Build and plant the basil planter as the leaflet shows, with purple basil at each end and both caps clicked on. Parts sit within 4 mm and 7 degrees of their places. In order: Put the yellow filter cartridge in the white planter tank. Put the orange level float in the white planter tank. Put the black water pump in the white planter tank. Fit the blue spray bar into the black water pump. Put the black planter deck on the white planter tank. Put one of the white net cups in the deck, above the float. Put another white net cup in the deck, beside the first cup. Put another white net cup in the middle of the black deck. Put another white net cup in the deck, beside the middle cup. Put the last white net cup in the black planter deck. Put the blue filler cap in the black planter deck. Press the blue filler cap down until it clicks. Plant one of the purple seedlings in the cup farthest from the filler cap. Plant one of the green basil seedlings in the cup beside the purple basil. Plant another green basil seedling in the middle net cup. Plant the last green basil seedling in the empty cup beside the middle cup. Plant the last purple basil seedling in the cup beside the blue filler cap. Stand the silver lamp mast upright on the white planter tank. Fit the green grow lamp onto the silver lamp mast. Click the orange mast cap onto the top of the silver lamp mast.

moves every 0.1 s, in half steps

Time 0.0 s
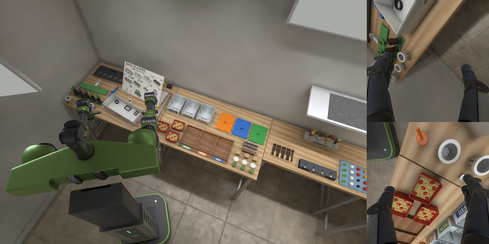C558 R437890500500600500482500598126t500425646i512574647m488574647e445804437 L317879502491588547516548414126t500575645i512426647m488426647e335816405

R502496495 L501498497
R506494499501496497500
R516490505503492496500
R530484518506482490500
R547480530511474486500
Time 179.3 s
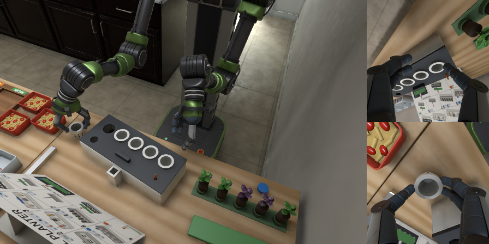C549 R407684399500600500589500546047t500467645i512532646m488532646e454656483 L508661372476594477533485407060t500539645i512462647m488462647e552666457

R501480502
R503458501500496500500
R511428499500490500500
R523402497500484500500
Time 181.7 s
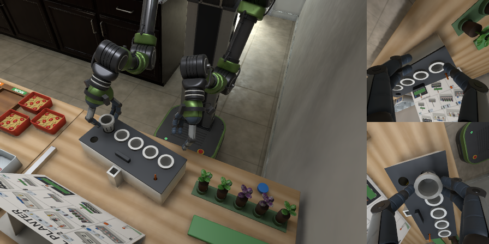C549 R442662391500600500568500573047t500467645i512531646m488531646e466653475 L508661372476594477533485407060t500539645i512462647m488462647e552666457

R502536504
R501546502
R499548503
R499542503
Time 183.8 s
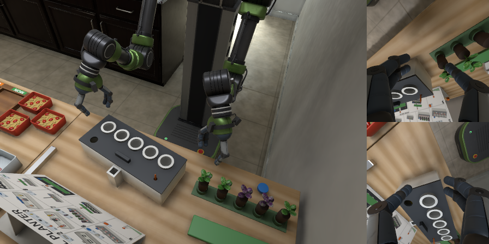C549 R429662408504600496574500567060t500461645i512538646m488538646e461660485 L535667362487598483549491413067t500542645i512459647m488459647e559665452

R410488619494516492500 L639530452514472488500
R410490619495516494500 L639530452515472490500
R411492617495516494500 L639530452515472490500
R415494610493516495500 L639530452516472492500
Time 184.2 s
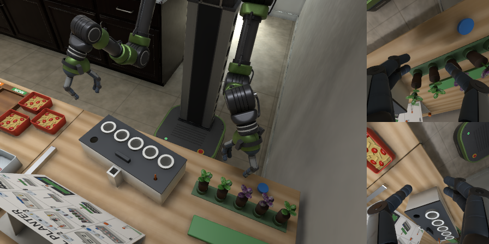C549 R414661426507599491580499560060t500461645i512538646m488538646e455664496 L557672354495599490561495421067t500542645i512458647m488459647e565663446

R427496595494512496500 L637530451516472492500
R443496574496510497500 L630528455514474493500
R465498547 L611522462512478494500
R483498524 L587518472509484495500
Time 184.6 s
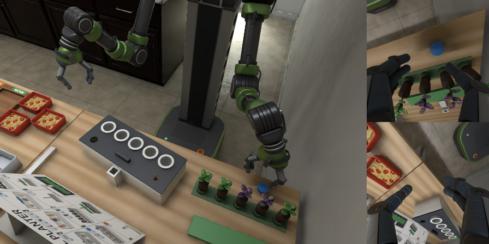C549 R406661437508599488583499556060t500461645i512538646m488538646e451667502 L577677347499600498571499430067t500542645i512458647m488459647e572659439

L554510484505490497500
hold
L511500499
hold
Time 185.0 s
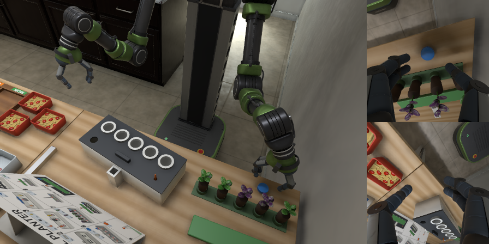C549 R405661437508599489583499556060t500461645i512538646m488538646e451667503 L582678345500600500573500432067t500542645i512458647m488459647e574657436

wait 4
L499498503
hold
hold
L499520503t500495500i500505500m500505500
L499540503
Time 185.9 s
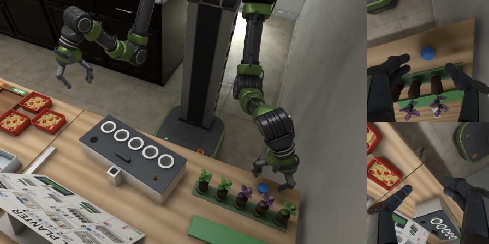C549 R405661437508599489583499556060t500461645i512538646m488538646e451667503 L582678345500600499573500432066t500542645i512459647m488459647e574657437

L499562503502498499500t500495500m500505500
L499570503t500495500i500505500m500505500
L499564503t500495500i500505500m500505500
L500554504t500495500i500505500m500505500
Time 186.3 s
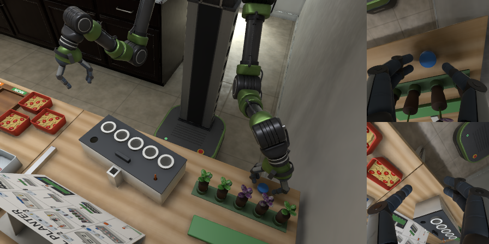C549 R405661437508599489583499556060t500461645i512538646m488538646e451667503 L582688345500600500574500433053t500535645i512465647m488465647e574659439

L500534504t500495500i500505500m500505500
L501516502t500495500i500505500m500505500
Lt500495500i500506500m500505500
Lt500495500i500506500m500505500
